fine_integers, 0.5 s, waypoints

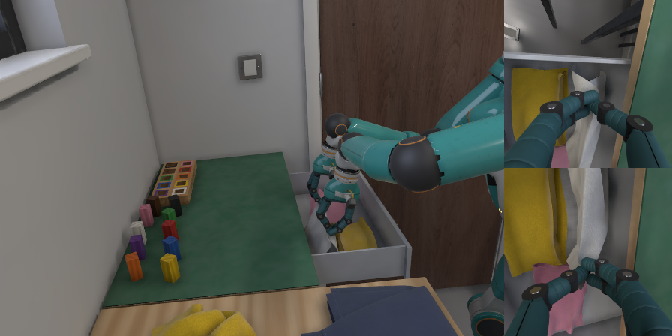R 554 -101 806, 22 6 -97, 93 30 23, 0, tips 0 -8 143, 12 -1 146, -12 5 143. L 505 57 808, 22 7 -97, 92 30 23, 0, tips 0 8 143, 12 5 145, -12 -5 145. Base. Camera 413 980 1415, 28 -87 -41, -96 -26 -10
55383,-10109,80601,17575,24183,2711,0,0,-842,14289,1151,-108,14567,-1152,458,14293,50465,5665,80777,17551,24205,2823,0,0,778,14339,1152,479,14452,-1151,-480,14471,0,0,0

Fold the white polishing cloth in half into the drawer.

51094,-11613,76407,17930,24693,1624,0,0,177,13791,1151,-1233,14022,-1152,54,14178,46170,4338,76563,17913,24729,1728,0,0,-430,13733,1152,1312,14005,-1151,409,14076,11,-8,0
